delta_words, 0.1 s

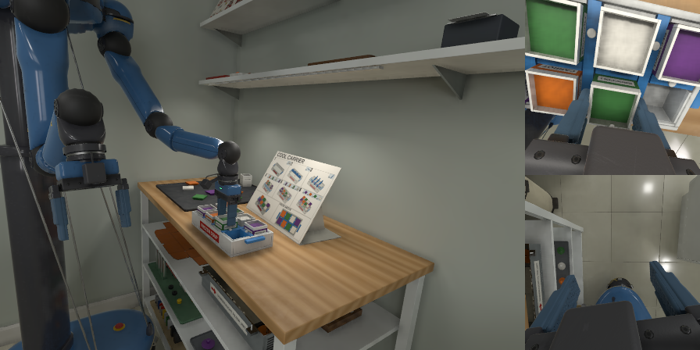R -296 226 516, 22 95 -22, -71 0 -70, 94. L -99 352 935, 0 100 0, 58 0 -82, 56. Base. Camera 1232, 1 20 98, 100 -6 0

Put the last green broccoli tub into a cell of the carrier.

R right 0 L left 1 down 9 close 10 B500500500
